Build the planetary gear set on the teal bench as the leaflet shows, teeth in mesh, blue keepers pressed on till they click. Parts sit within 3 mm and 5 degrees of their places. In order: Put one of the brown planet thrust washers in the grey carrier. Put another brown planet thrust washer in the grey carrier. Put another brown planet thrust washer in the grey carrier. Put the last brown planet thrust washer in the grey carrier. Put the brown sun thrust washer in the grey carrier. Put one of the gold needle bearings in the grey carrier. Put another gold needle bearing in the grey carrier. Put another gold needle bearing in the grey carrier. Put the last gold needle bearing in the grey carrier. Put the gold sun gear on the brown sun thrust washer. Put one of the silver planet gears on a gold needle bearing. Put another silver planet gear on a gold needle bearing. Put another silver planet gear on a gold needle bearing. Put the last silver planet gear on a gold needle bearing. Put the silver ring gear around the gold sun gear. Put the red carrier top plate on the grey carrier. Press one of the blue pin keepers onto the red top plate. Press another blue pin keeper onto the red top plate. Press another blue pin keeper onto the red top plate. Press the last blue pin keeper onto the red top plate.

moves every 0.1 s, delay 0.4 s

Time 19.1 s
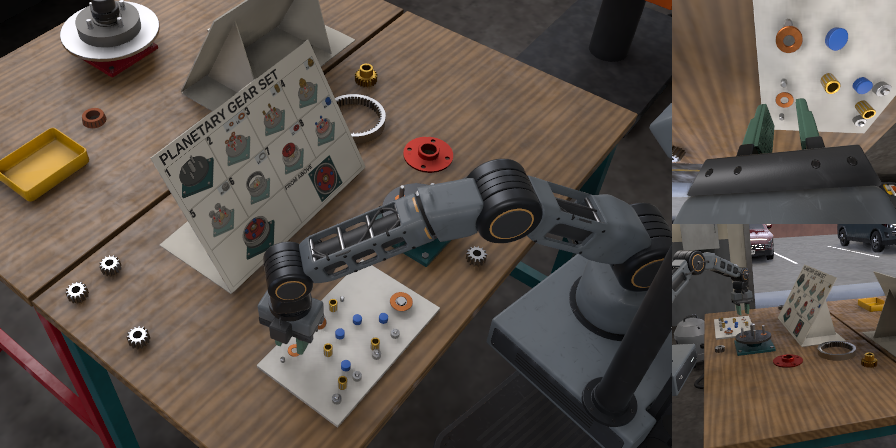C549 R485784433500600500591500459031e565710446

R501519500
R500516500
R500510500
hold
hold
R500501500500500500484
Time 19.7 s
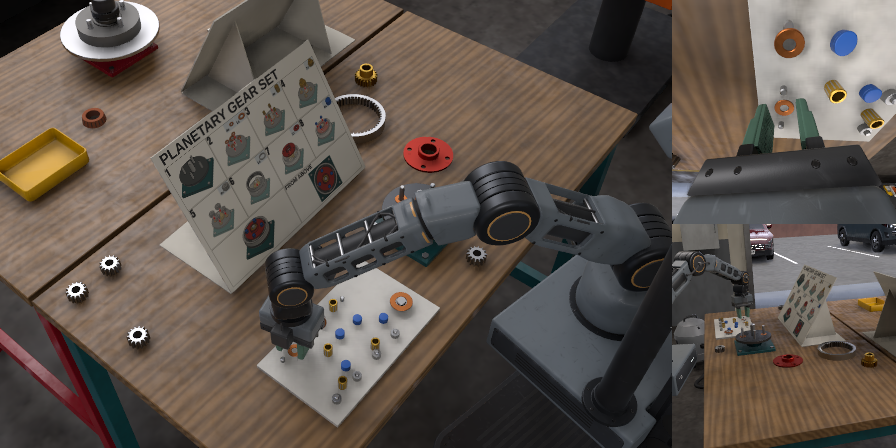C549 R485789433500600500591500459031e564712446

hold
hold
hold
hold
hold
hold
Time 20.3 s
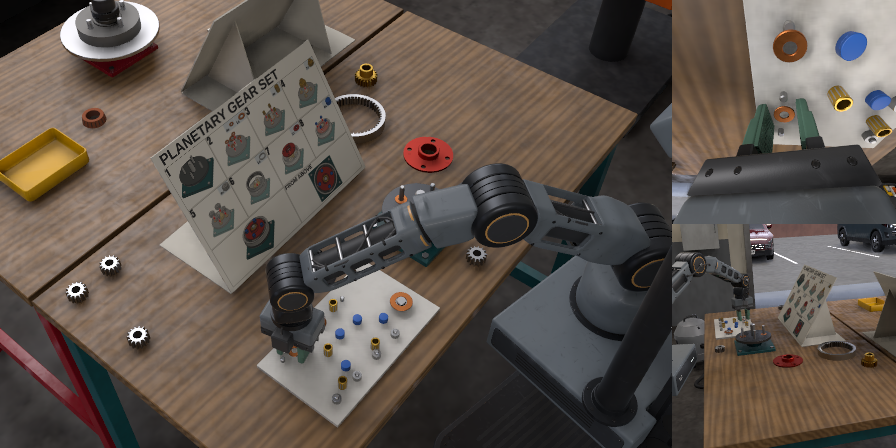C549 R485792433500600500591500459027e563713446

hold
R501489501
R503477503
R512472514
R522477527
R530483537
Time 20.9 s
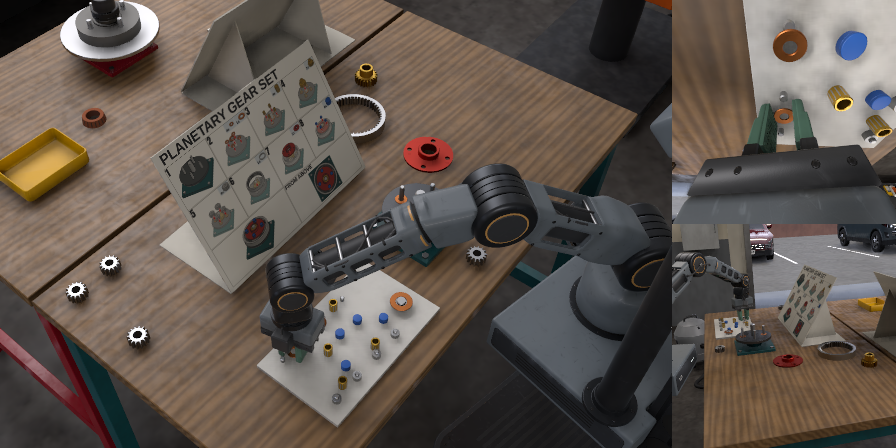C549 R485792433500600500591500459023e563713446

R533487540
R535489542
R535489543
R536489543500499499500
R535489542
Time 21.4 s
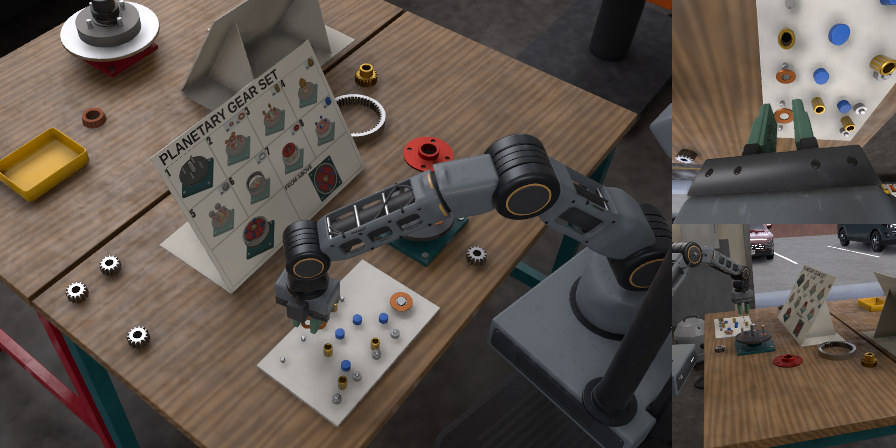C549 R494781444499600500591501459023e572700452

R535490542
R535490542
R535489543
R535489543
R535489542
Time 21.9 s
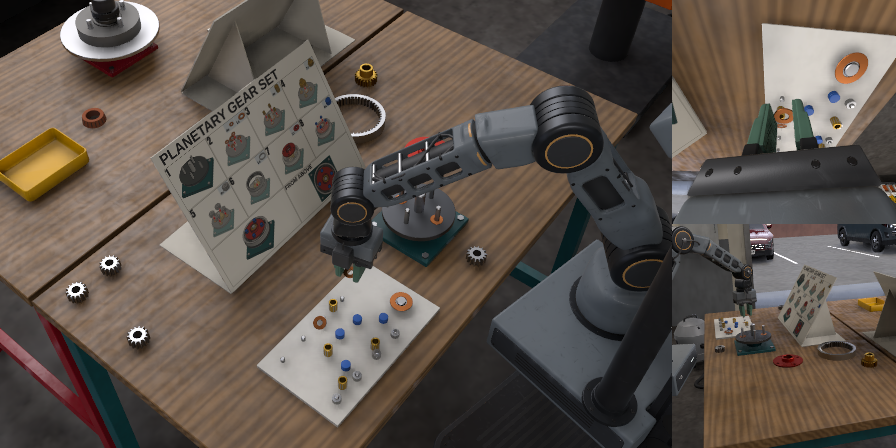C549 R512775467500600500591500460023e587686461

R533491540
R524497530
R514502519
R506503509
hold
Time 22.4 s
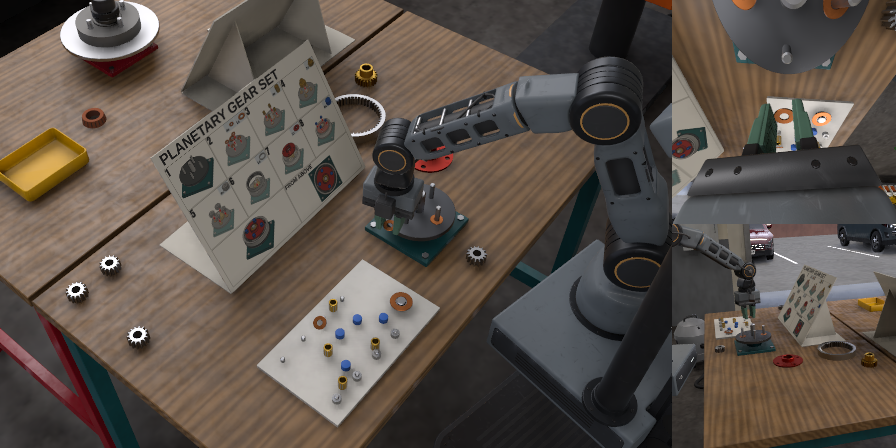C549 R531770489499600500591500460023e601679467

hold
hold
hold
R500505501
R500510502
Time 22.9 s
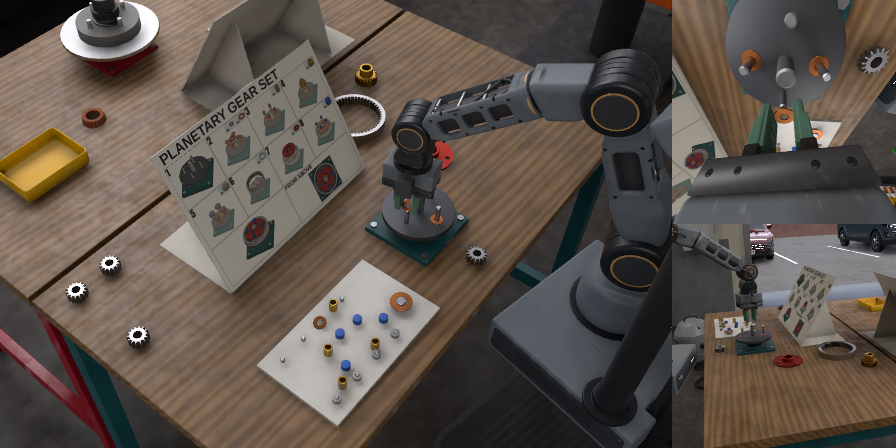C549 R538769499500600500591500460023e605678469

R500511502
R500510501
R500513500
R500518500
R500519500
R500516500500500500510
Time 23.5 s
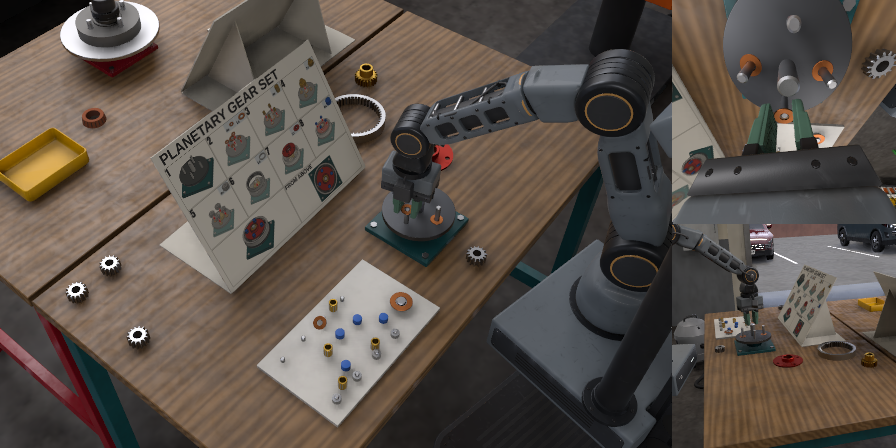C549 R538773499500600500591500460023e603679470

R501509500500500500506
R500503500
hold
hold
hold
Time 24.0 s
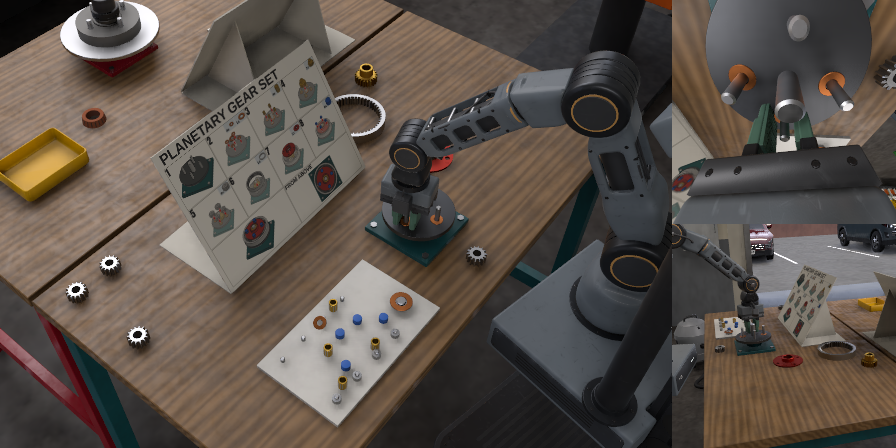C549 R538782499500600500591500459023e599681472

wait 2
R500489500
R500476499500500500503
R498465498
R494464494
R484479482500502500500
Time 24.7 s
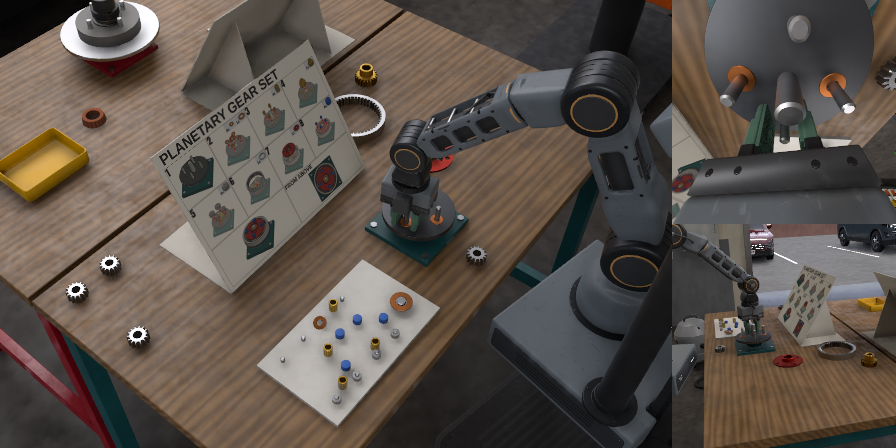C549 R538782499500600500591500459029e599681472

R475498470500503499500
R470510463500503499500
R468512461500503500500
R468512460500503501500
R468513460499504501500
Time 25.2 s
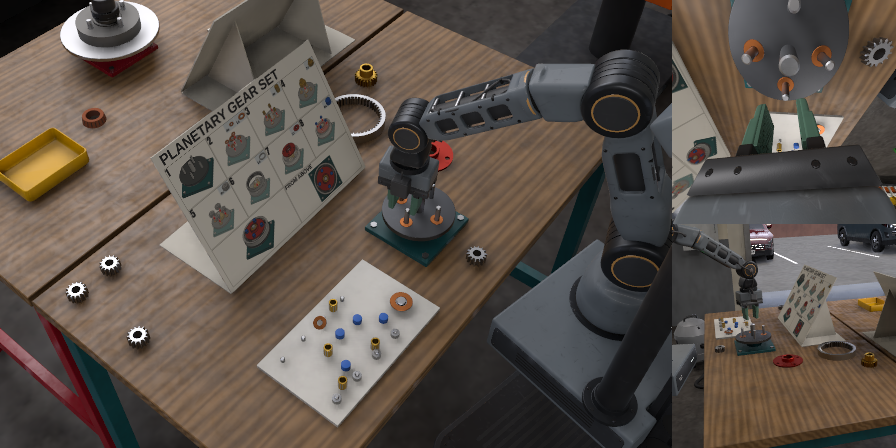C549 R535767495499600500591501459032e604678468

R468514461499504500500
R468513461500503500500
R467513461500503501500
R467513461500503501500
R468513461500504501500
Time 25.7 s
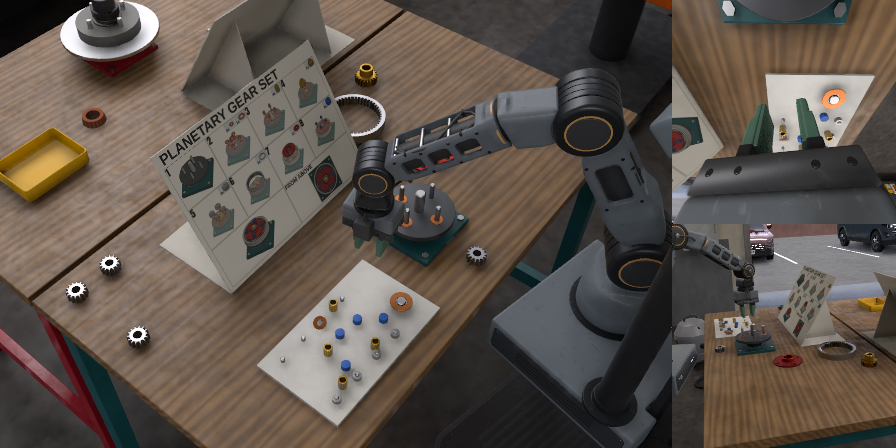C549 R518773475500600500588500453032e591684464

R470513463500503501500
R478513473499502501500
R487512485
R494508494500501500500
hold
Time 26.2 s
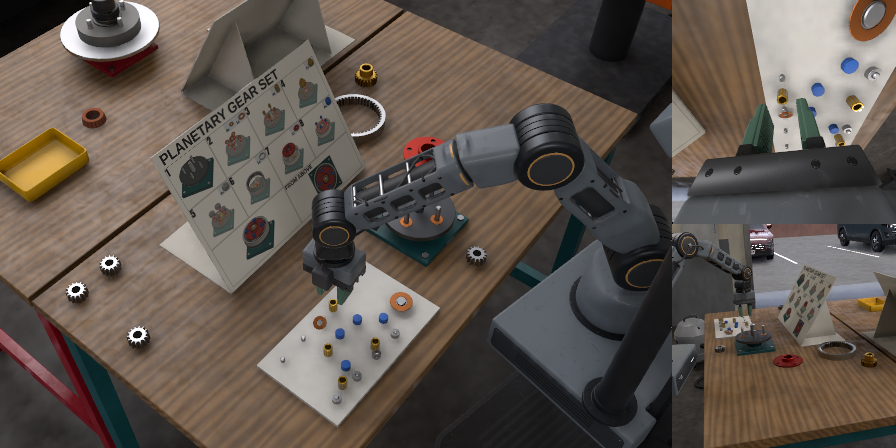C549 R501780453501600500585500448032e577694456

hold
hold
hold
hold
R501507500500502500500
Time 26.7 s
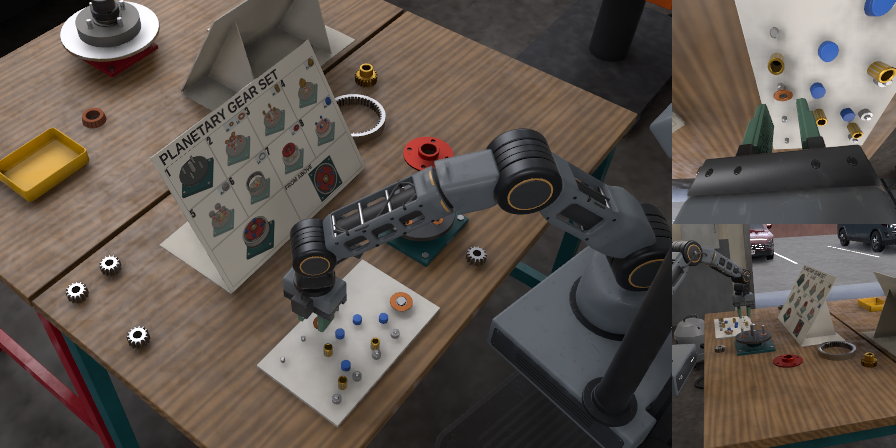C549 R495784445501600500584500446032e571701452

R501514501500503500500
R501517501
R500514500
R500508500
R500502500
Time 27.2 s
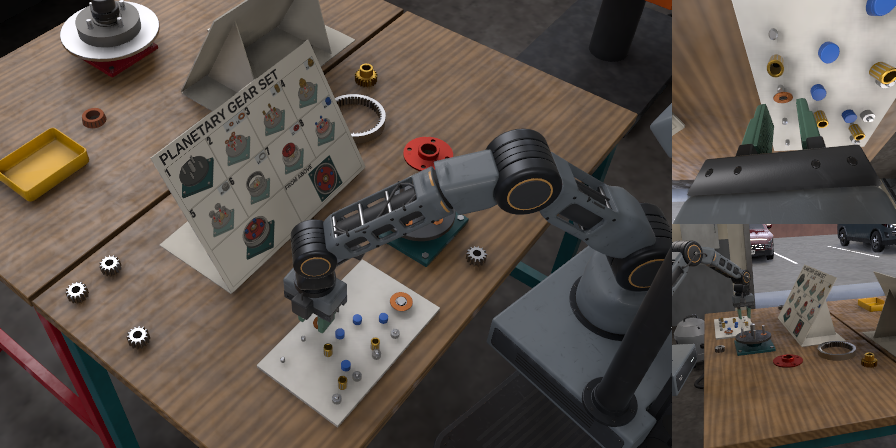C549 R495786445500600500583500444032e571701452

hold
R500500500499500501483
hold
R500500500500500500500
hold
hold
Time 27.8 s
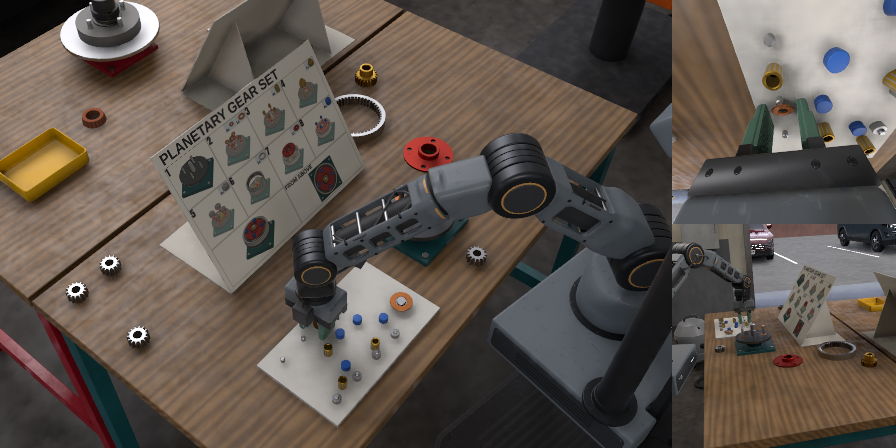C549 R495791445501600500582500443032e569703452

hold
hold
hold
hold
R500499500500500500490
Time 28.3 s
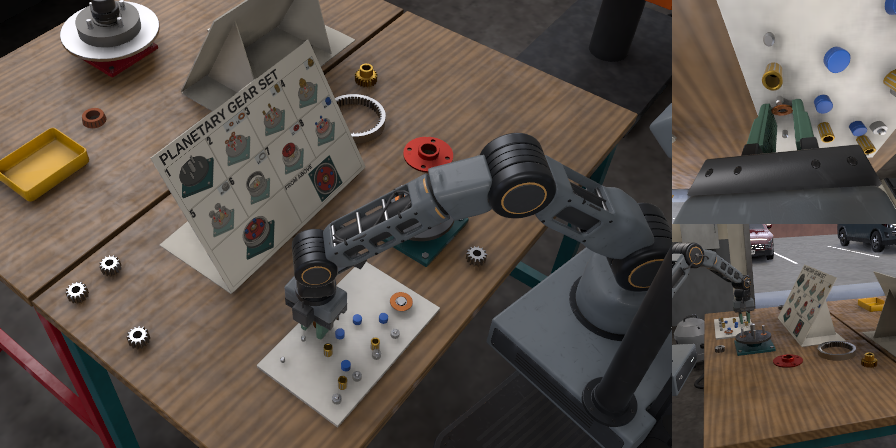C549 R495791445500600500582500443023e569703452

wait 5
R501487501
R503475504
R512472515498500502500
R522477527495499503500
R530481536494499504500
R533484540494499504500
R534485541494499504500
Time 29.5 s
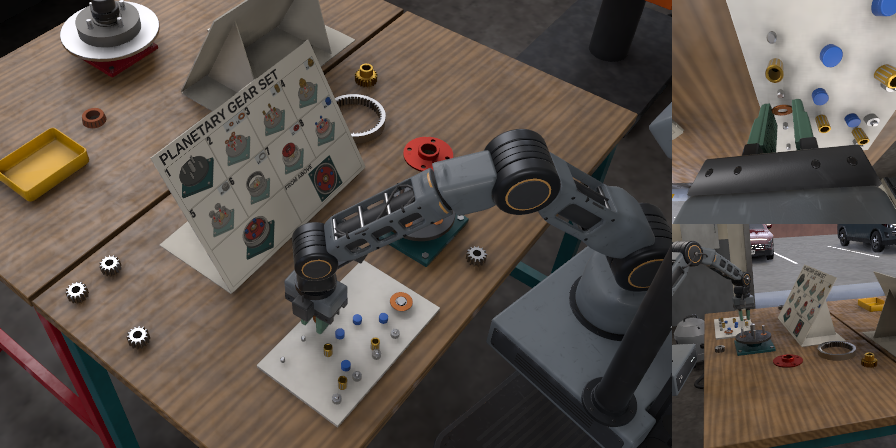C549 R496786446500600500582500443022e571700452

R535486541493499503500
R535486542493499503500
R534486542494499504500
R534486541494499504500
R535486541493499504500
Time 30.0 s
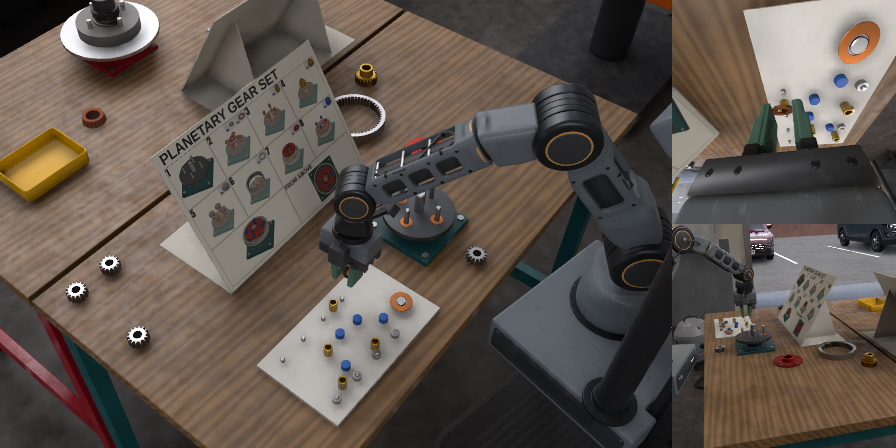C549 R510776465492599489583501445022e587686462

R535486542493499503500
R535486542494499503500
R534486541494499504500
R533488540493499504500
R529496536494499503500
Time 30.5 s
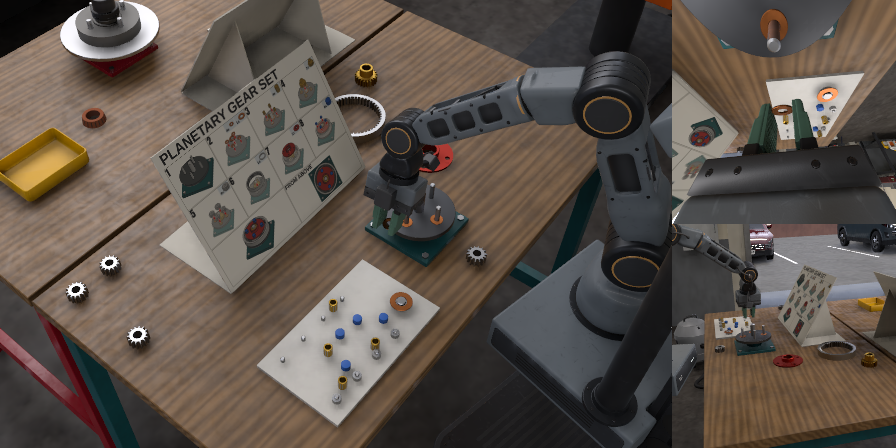C549 R529768487485596477584500446022e603679470

R523506528495499502500
R514516516
R506521507
R501515502
hold
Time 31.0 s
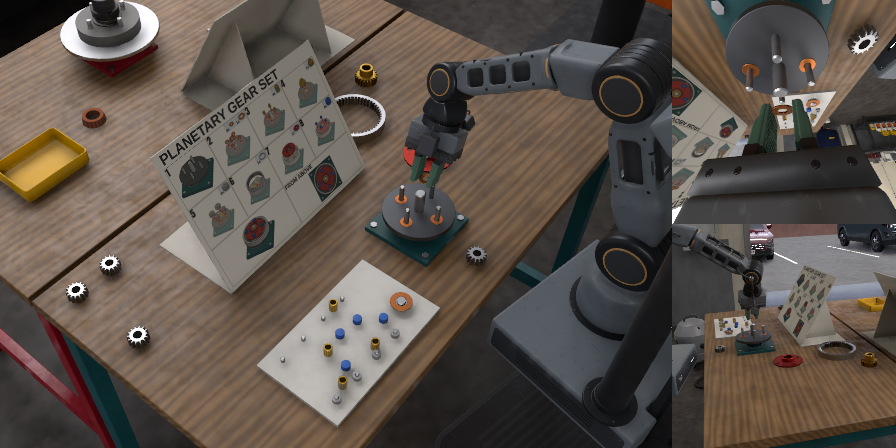C549 R546762509478591465585500448022e611677476

hold
hold
hold
R499505500
R499511500
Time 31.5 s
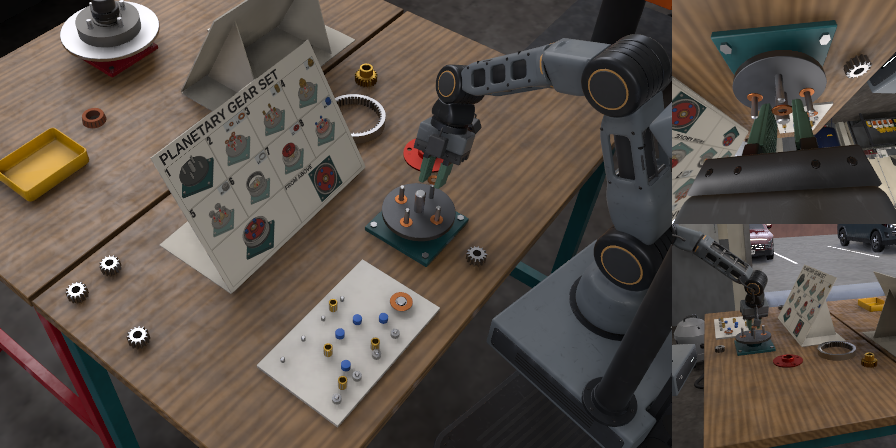C549 R550769513478590463585500448022e609679480

R500515500
R500516500
R500517500
R500517500500500500510
R500511500500500500506
R501504500
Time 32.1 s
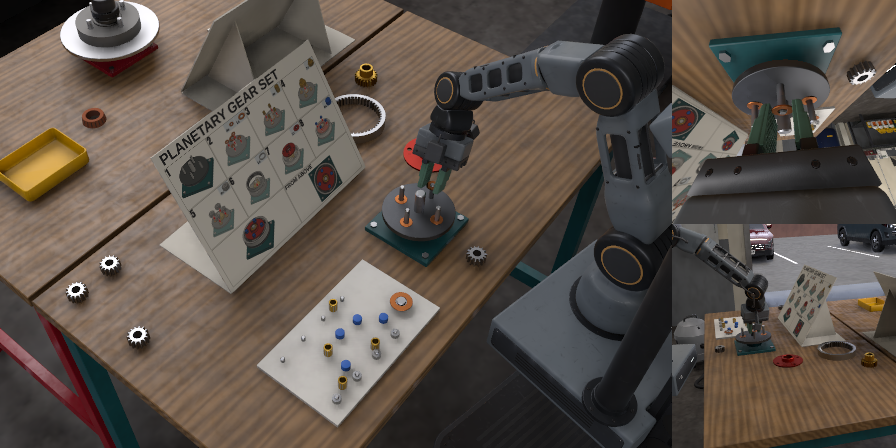C549 R549774513478590463585500448022e608680482

hold
hold
hold
hold
hold
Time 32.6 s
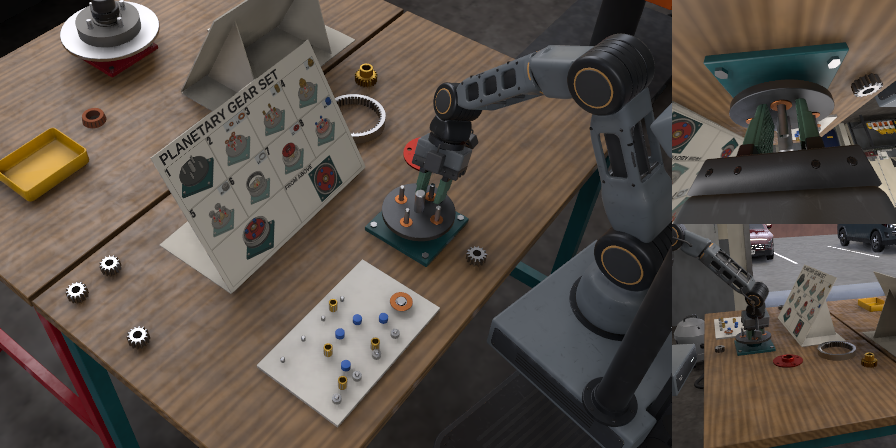C549 R550779513478590463585500448032e605682484

R499488500
R499475500
R499464498
R497461496500500500520
R493468490502500499500
R488481481504500497500
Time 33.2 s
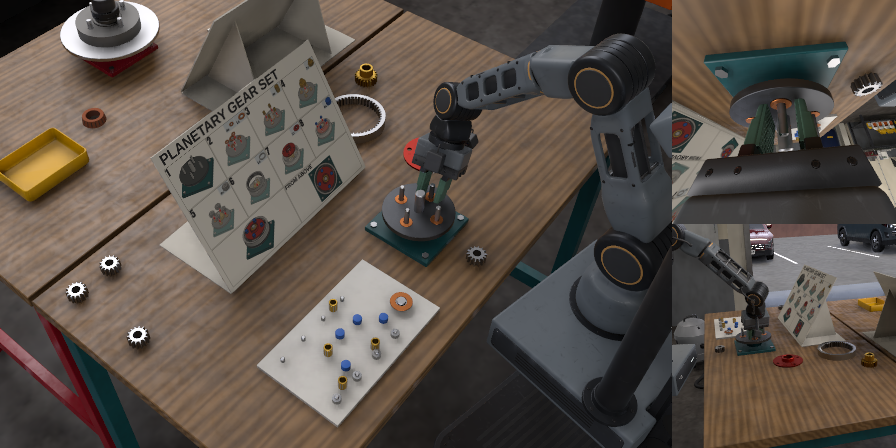C549 R549778513478590463585500448028e606681484

R482497472506500496500
R478509466508500495500
R478516461508500495500
R479518459509500495500
R483519457509500495500
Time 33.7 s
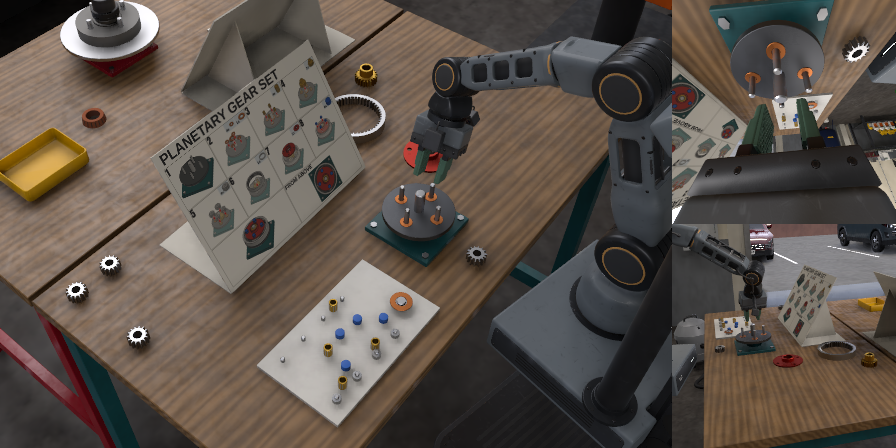C549 R547761509480592466585500448036e612677475

R487519456508500495500
R491519455508500495500
R494519454509499495500
R496518453508499495500
R498518456507500496500
